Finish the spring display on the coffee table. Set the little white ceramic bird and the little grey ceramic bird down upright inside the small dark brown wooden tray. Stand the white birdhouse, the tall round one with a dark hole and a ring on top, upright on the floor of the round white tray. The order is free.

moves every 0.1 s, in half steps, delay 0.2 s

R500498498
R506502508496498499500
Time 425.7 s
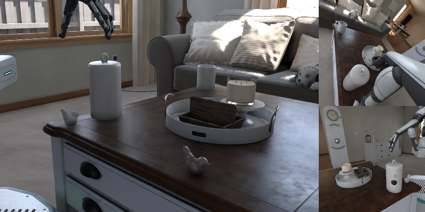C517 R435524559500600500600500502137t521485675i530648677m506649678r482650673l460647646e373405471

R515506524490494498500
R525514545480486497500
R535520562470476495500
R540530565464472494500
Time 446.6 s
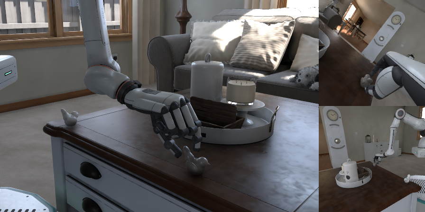C517 R518587451541588478578453459016t521541677i522594678m509562605r486557594l470556585e440446469

Rt500504500i500496500
Rt500504500i500496500
Rt500504500i500495500
Rt500504500i500495500
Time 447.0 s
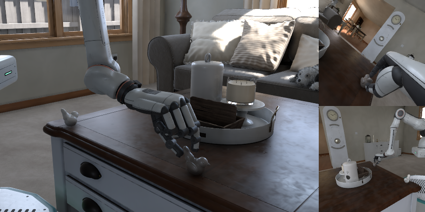C517 R518587451541588478578453459008t522546677i522589678m509562605r486557594l470556585e440446469

Rt499504500i500495500
Rt500504500i501495500
Rt500505500i501495500
Rt500501500i500499500
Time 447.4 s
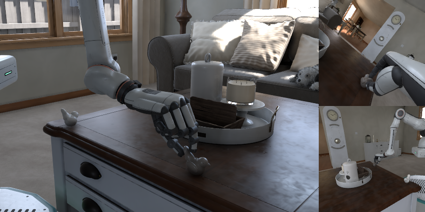C517 R518587451541588478578453459000t521551677i523582678m509562605r486557594l470556585e440446469

Rt501508497i501492497m500500498r500500498l500500498
Rt502516494i503484494m500499495r500500496l501500496
Rt502522492i503479492r500500496
Ri503480492m500500495r500500496l501501496
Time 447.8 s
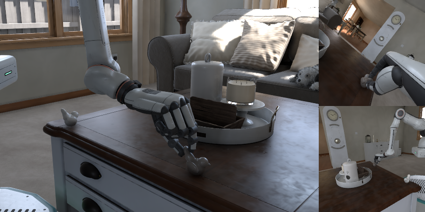C517 R518587451541588478578453459000t522552676i523581678m509562603r486557592l470556583e440446469

Ri503479492m500500495r500500496l501501496
Rr500500496
Rm500500496r500501496l500501497
R499496498t503522492m500500496r500501496l500501497
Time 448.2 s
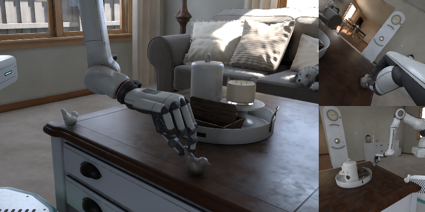C517 R518587451542588478578453459000t521553676i523580678m509561597r486557586l470557578e440446469

R499482498
R500466502m500500496r499501496l500501497
R504450517
R512444538500502500500m500501497r499501497l500501498
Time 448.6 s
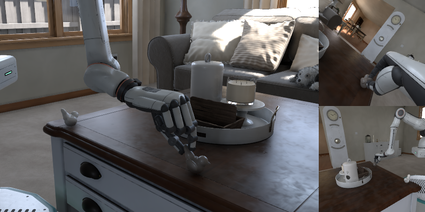C517 R518583451542588478578453459000t521553676i523580678m509562593r486558583l470558575e438443468

R522454565500506500500m500502498r500502498
R529472587500508500500
R531482597500510500500
R531482597500510500500
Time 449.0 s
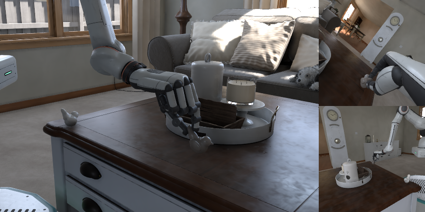C517 R523574466541588477576453455000t521553676i523580678m509564590r486560580l469559573e432438476

R530480599500510500500
R531480597500510500500
R531480597500510500500
R531480596500510500500
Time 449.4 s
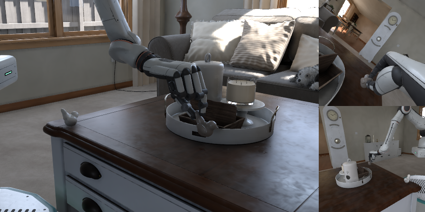C517 R529571485539588474573453450000t521553676i523580678m509564590r486560580l469559573e430442488

R531480596500510500500
R530482593500510500500
R526484582500506498500
R523490571502504499500
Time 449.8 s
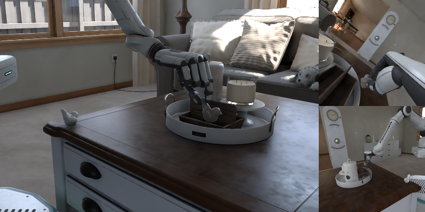C517 R537567509536588470568453444000t521553676i523580678m509564590r486560580l469559573e430451499

R515504542
R506516518500500498500
R501514504500500498500
hold
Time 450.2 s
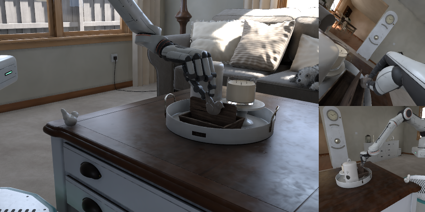C517 R540569517535588469567453442000t521553676i523580678m509564590r486560580l469559573e431459504

hold
hold
hold
hold
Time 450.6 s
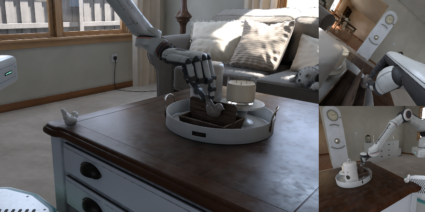C517 R540569517536588470567453442000t521553676i523580678m509564590r486560580l469559573e431459504

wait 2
R505512495500502500500
R510528494500504500500
R512546491500506500500
R512550491
R509548490
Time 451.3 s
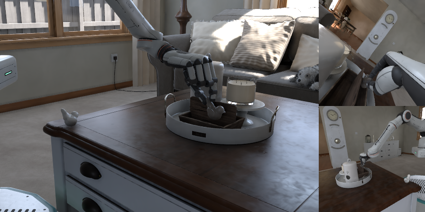C517 R541573516535588469566453441000t521553676i523580678m509564590r486560580l469559573e433465505

R506536491
R503522495
R501512496
R500506498
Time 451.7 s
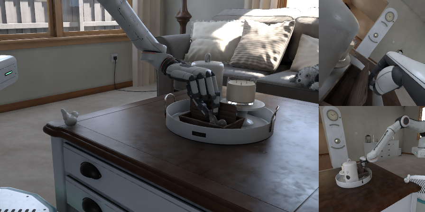C517 R543583515534588468565453440000t521553676i523580678m509564590r486560580l469559573e435473505

hold
R499500498
hold
Rt502516495i503484494r499501499
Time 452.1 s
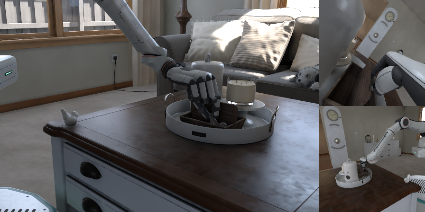C517 R544584515535588468565453440000t521553676i523580678m509564590r486560580l469559573e435474505

Rt501505498i501495498r500501500
Rt500499500i500501500r500499500
Rt500499500i500501500r500499500
Rt500499500i500502500
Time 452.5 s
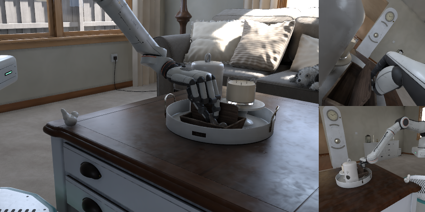C517 R544584515535588468565453440000t521551676i523581678m509564590r486560580l469559573e435474505

Rt500498500i499502500
Rt500494500i499506500m500499502r500500502l500499502
Rt500488500i498513500m500501505r500497504l501498505
Rt500486500i499514500m500498509r500498508l500498504
Rm500499505l501498507
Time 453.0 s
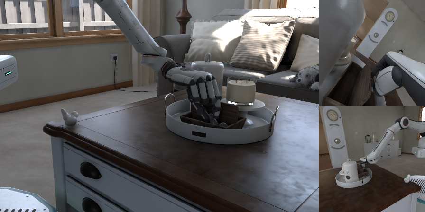C517 R544585514534588468565453440007t521547676i522586678m509563591r486559581l469558574e435474505

Rm500497507r500500504
Rm499498506r500500503l501499506
R498494500r500500503l500500503
R496482501i500499500m500501503r500500503l500500502
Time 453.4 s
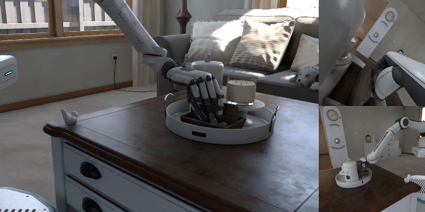C517 R544585514535588468565453440024t521535676i521599678m509560601r486557589l470555582e435474505

R493468504r500500503
R482450506502502500500m500501502l501500501
R467440509503506503500m499501502r500500502
R439452506508514508500
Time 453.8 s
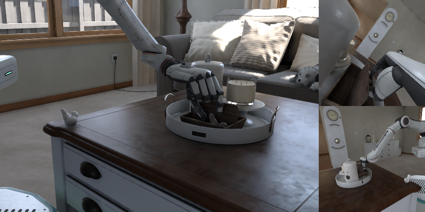C517 R542578516535588469565453440024t521534676i521599678m509561604r486557593l470555584e434468505

R415474505513522513500m500501501
R401486504516526518500
R399492501518530521500
R398494499519532523500
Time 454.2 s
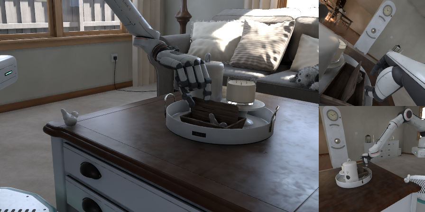C517 R527572517526593472560462429025t521534676i522599678m509562605r486557594l470555585e427455505

R398494499521534523500
R400494499523536524500
R398496499523538526500
R398496497524538528500
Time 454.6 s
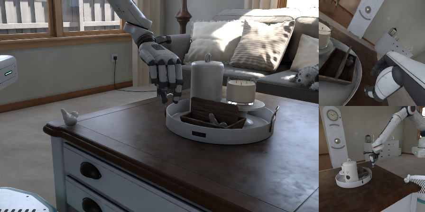C517 R504571518506598484545482412025t521534676i522598678m509562606r486557594l470555585e422445503

R396496496526540529500
R398496497526540529500
R396496496526540529500
R396496496527538527500
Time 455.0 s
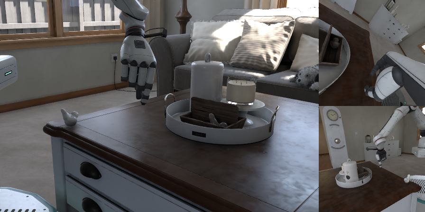C517 R478571519484599506515509401025t521534676i522598678m509562606r486557594l470555585e419436497

R397498494527538527500
R397498494525538526500
R396498496525536526500
R394498498523534526500
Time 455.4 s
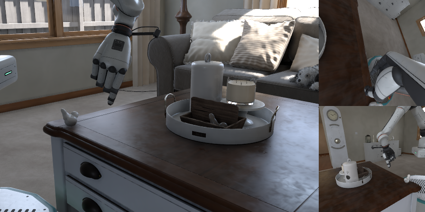C517 R458571520474592528488526404025t521534676i522598678m509562606r486557594l470555585e415428489

R394500496521532523500
R394500496522530521500
R396500498520528521500
R409510503516524518500
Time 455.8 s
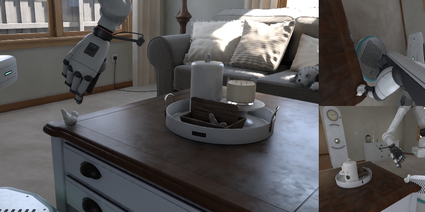C517 R435570521469581550459536416025t521534676i522598678m509562606r486557594l470555585e411421482

R430524508513518513500
R463530510508512508500
R489528510505506505500
R501518506
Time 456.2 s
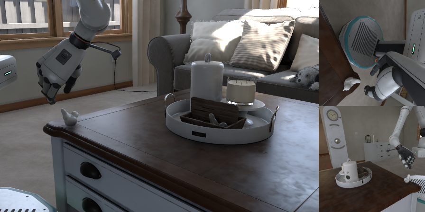C517 R417574524471571564442540429025t521534676i522598678m509562606r486557594l470555585e411421482

hold
hold
hold
R503510507
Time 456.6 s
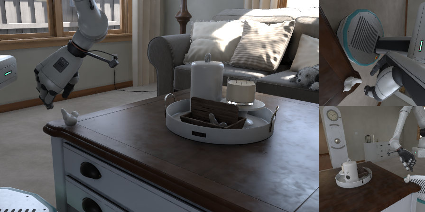C517 R417577525471570565441540430025t521534676i522598678m509562606r486557594l470555585e413423483

R505524514
R508538520500498500500
R510542521
R509536516
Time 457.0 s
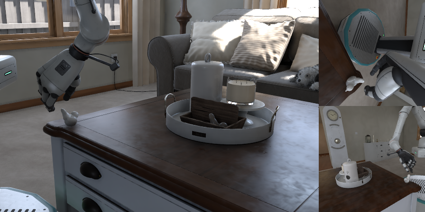C517 R418582528470570564441540429025t521534676i522598678m509562606r486557594l470555585e416427487

R504526511
R501512504
hold
hold
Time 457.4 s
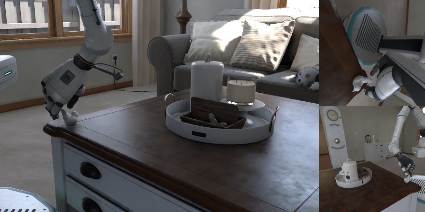C517 R419588531470570564441539429025t521534676i522598678m509562606r486557594l470555585e420433490

hold
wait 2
R500498502
hold
hold
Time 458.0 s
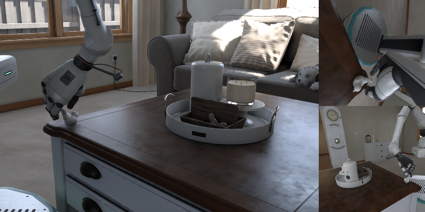C517 R420588531470570564441540429025t521534676i522598678m509562606r486557594l470555585e420432490

hold
Rt501504500i500495500
hold
Rt500504500i499495500
Rt500503500i500495500
Rt500503500i500495500
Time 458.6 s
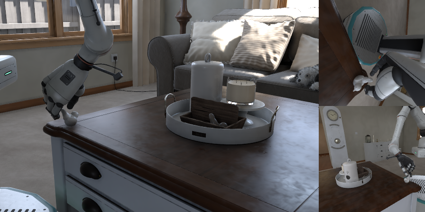C517 R420588531470570564441540429018t522538676i522594678m509562606r486557594l470555585e420432490

Rt500503500i501494500
Rt500503500i501494500
Rt500503500i501494500
Rt500503500i500494500
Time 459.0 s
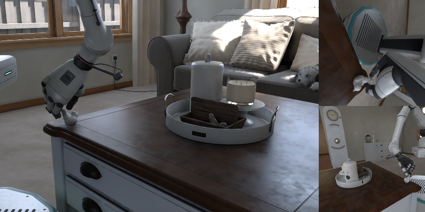C517 R420588531470570564441540429012t522542676i522587678m509562606r486557594l470555585e420432490

Rt500504500i500495500
Ri500494500
Rt500504500i501494500
Rt500504500i501494500
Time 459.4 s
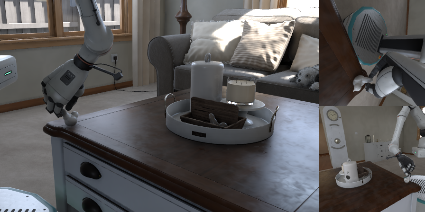C517 R420588531470570564441540429004t522546676i523580679m509562606r486557594l470555585e420432490

Rt499500500i500498499
Rt500508498i501490496m500500498r500501498l500500498
Rt501516495i503483493m500499495r500500496l500500496
Rt502523492i504479491r500500496l501500496
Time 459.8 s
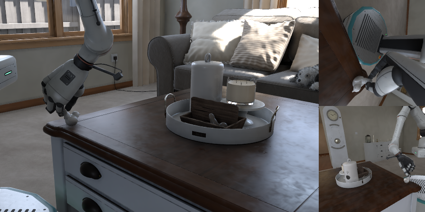C517 R420588531470570564441540429002t521547677i523577678m509562605r486557593l470556584e420432490

Rm500500495r500500496l501501496
Ri504479492m500500495r500500496l501501496
Rt502522493r500500496
Rm500500496r499501496l500501497
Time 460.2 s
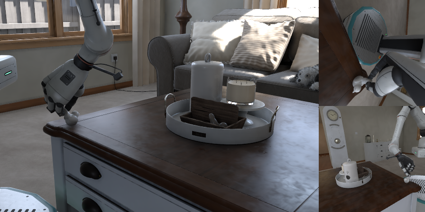C517 R420588531470570564441540429000t522548676i525576678m509562598r486557588l470556579e420432490

Ri501478491m500500496r499501496l500501497
hold
R500490498t503522493m500500496r500501497l500501497
R500474498
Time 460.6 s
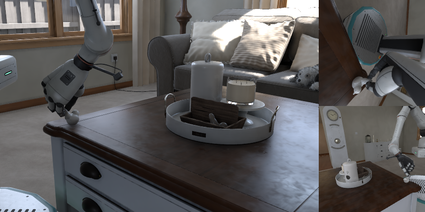C517 R420588531470570564441540429000t521548676i523576678m509562594r486558583l470558575e420432490

R511458498500504500500t504522493m500501497r500502498l500501498
R527448498500510500500
R554452496500518500500m500502498r499502498l500501499
R579472496502528500500
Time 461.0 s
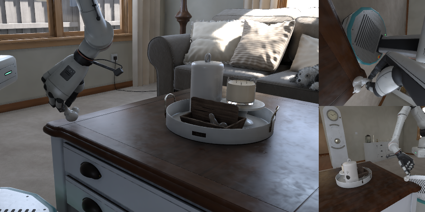C517 R423580531473571565439540432000t522548676i523576678m509563590r486559581l469559573e417427486

R595486496502536500500
R600488494500542500500
R597488496500546500500
R595488496500548498500
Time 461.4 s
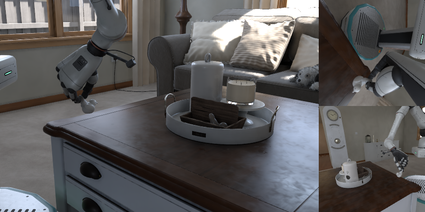C517 R440575530487570570426540446000t522548676i523576678m509564589r485560579l469560572e421428480

R595488497500548498500
R597486498502552499500
R595486497502554499500
R593486497500552498500
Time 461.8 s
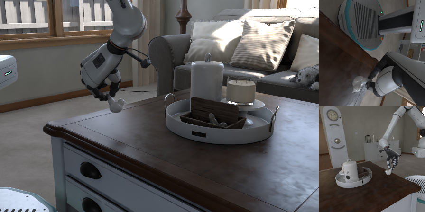C517 R466573530516570569410539481000t522548676i523576678m509564589r485560579l469560572e425429474

R597486500500552498500
R596488502500552498500
R598486500501552496500
R594486501501548496500
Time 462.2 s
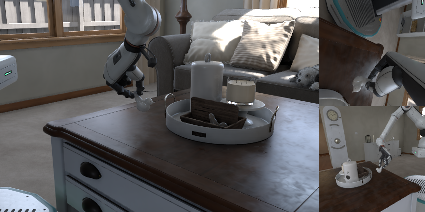C517 R486571529538571560409539513000t522548676i523576678m509564589r485560579l469560572e428431471

R596486502500546498500
R598486502500544498500
R596486502501538496500
R582490501501530496500
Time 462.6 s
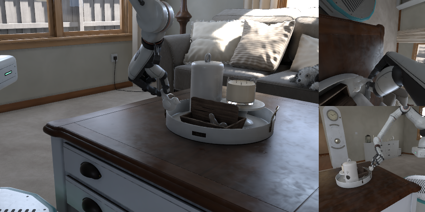C517 R509568529557571542419539544000t522548676i523576678m509564589r485560579l469560572e431434471

R562498500501522496500
R535514500500514498500
R513518499
R500508500499502496500
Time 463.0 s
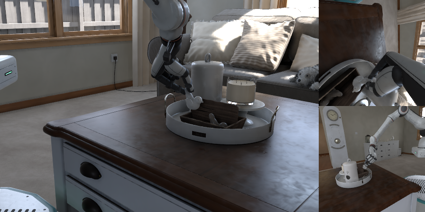C517 R526567528564571530430539560000t522548676i523576678m509564589r485560579l469560572e435439472

R498498500
hold
hold
R505512495500496500500
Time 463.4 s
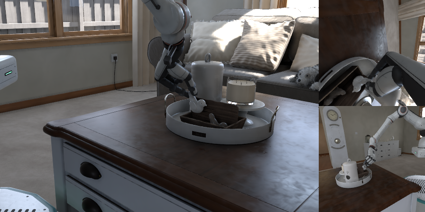C517 R527569528566570528432540561000t522548676i523576678m509564589r485560579l469560572e435440473

R514528493500494500500
R517546490502496500500
R515554489500496500500
R509550490
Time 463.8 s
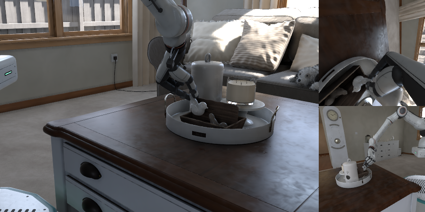C517 R529574528565570530430540559000t522548676i523576678m509564589r485560579l469560572e439445472

R506534493i504480492r500501500
R503522495
R503512497
R501506496
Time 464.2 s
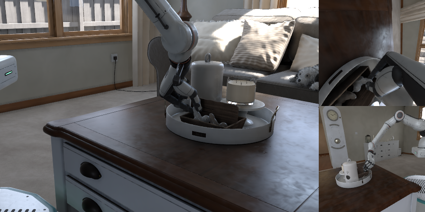C517 R531584526564570531429540558000t522548676i524576678m509564589r485561580l469560572e443452472

hold
R499502498
hold
R499498498t504522492i502479491
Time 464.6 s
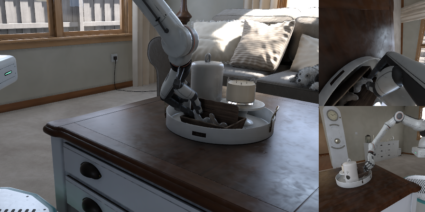C517 R531585526564570531429540558000t522549676i525576678m509564589r486561580l469560572e443452472

hold
hold
hold
Rt504519494i503482493
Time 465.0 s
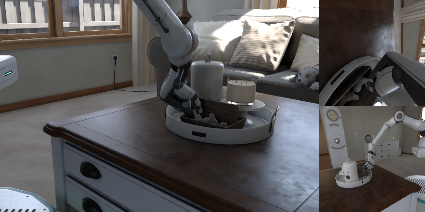C517 R531585526564570530429540558000t522549676i523576678m509564589r486561580l469560572e443452472

R500498500t501508498i501493498
Rt500499500i500501500
Rt500499500
Rt500498500i500501500
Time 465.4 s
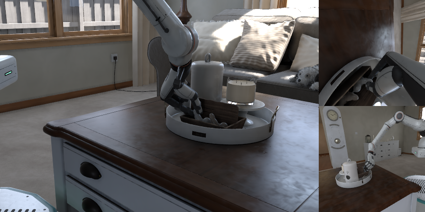C517 R531585526564570530429540558002t522548676i523577679m509564589r486561580l469560572e443452472

Rt501498500i500502500
Rt500496500i499505500m500500501r500500501l500500501
Rt500495500i499510499m500500503r500500504l500499502
Rt500497500i499508499m500498510r501499506l501497507
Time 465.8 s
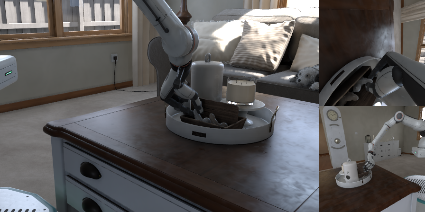C517 R531585526564570530429540558006t522545676i523580678m509564589r486561580l468560572e443452472

Rt500501500i499506500m500499506r501497510l501497509
R496498499t500503500i499506501m500499509r500497507l501499505
R494490501t500504501i499506502m500499508r499500503l500500503
R490478500r499500503l501500502
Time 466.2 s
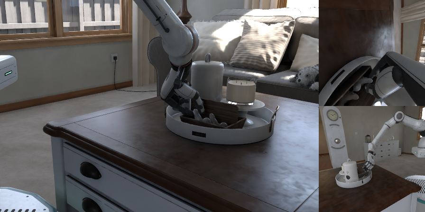C517 R531585526564570530429540558009t522543676i522585677m509562598r487558590l469557581e443452472

R482456500i499504501m499500503
R474434496t500501500i500499500l501500502
R454428485m500500501r500499502l500499502
R432436474i500497499m500500501
